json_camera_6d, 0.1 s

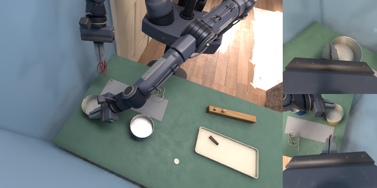R -164 -144 555, -7 79 61, -100 -8 -2, 3. L -209 89 590, -83 36 43, -15 -88 44, 5. Camera 626, 6 -46 -89
{"right": {"position": [-0.164, -0.144, 0.555], "rotation": [-0.038, 0.610, -0.791, -0.997, -0.082, -0.015], "gripper": 0.003}, "left": {"position": [-0.209, 0.089, 0.590], "rotation": [-0.535, -0.303, -0.789, -0.153, -0.884, 0.442], "gripper": 0.005}}

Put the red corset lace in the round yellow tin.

{"right": {"position": [-0.176, -0.143, 0.515], "rotation": [-0.007, 0.603, -0.798, -0.998, -0.050, -0.029], "gripper": 0.000}, "left": {"position": [-0.209, 0.089, 0.590], "rotation": [-0.535, -0.302, -0.789, -0.153, -0.884, 0.442], "gripper": 0.000}}
